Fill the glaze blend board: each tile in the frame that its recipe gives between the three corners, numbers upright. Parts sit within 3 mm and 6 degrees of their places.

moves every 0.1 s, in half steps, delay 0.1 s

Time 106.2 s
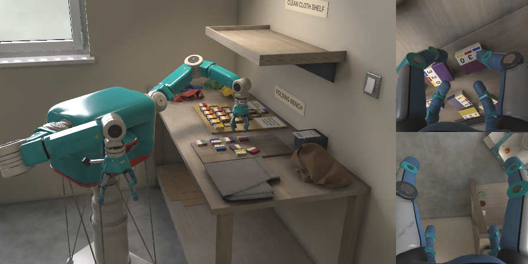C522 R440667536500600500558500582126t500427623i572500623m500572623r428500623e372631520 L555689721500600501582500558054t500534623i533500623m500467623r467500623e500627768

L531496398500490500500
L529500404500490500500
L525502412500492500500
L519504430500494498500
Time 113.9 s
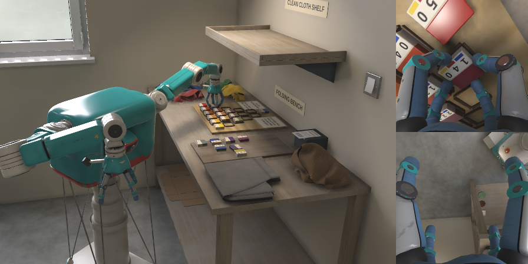C522 R440667537500600500558500582126t500427623i572500623m500572623r428500623e372632520 L527697839500600500476500597041t500527623i527500623m500472623r473500623e494633775

hold
L498500500t500494498i492500497m500508497r507500498
Lt500501500i499500500m500501500r501500500
Lt500502500i501500500m500499500r499500500
L500494500t500503500i503500500m500497500r497500500
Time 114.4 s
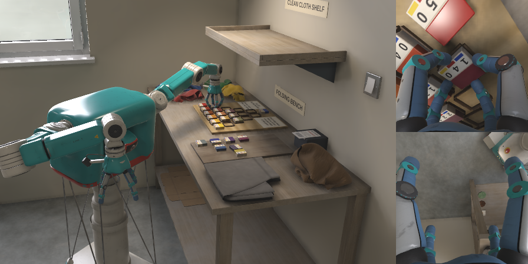C522 R440667537500600500558500582126t500427623i572500623m500572623r428500623e372632520 L527697839500600500476500597042t500527623i528500623m500472623r472500623e494633775

L500482500t500503500i504500500m500496500r496500500
L500472498t500504500i505500500m500495500r495500500
L500466484498498500500t500504500m500497500r497500500
L502466464t500502500i502500500m500499500e466434496
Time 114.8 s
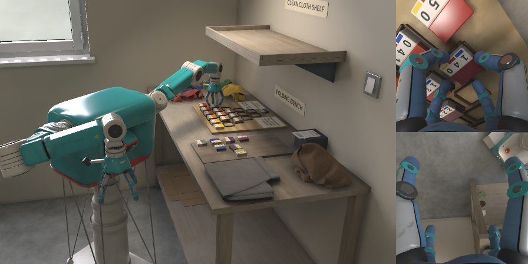C522 R440667537500600500558500582126t500427623i572500623m500572623r428500623e372632520 L527694839500600500476500597050t500531623i531500623m500468623r468500623e493632775

L509472438
L515480414502504500500
L519486400
L517494394
